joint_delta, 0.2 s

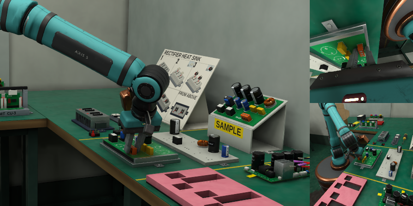R joints 56 3 111 20 82 -132, 426 -410 42, 14 41 -90, -94 34 0, 23. Camera -610 -1416 442, 73 66 -18, 67 -74 4

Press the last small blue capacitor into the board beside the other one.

R500496490499513505500
